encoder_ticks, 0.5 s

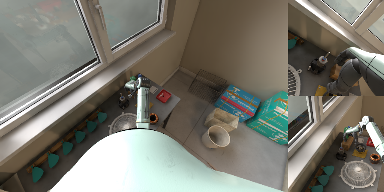R joints 8 16 96 23 -83 -37, 648 18 163, 0 0 -100, 84 54 0, 79, tips 20 8 149, 31 105 150, 8 106 150, -13 48 80. Torso joints 766. Base. Head -8 56. Camera 101 -9 935, 56 -7 -83, -13 -99 0
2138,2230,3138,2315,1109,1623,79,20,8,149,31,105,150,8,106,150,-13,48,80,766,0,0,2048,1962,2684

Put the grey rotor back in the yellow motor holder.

2009,2253,3168,2199,1117,1822,61,20,19,148,31,95,150,8,95,149,-13,48,79,766,0,0,2048,1961,2685
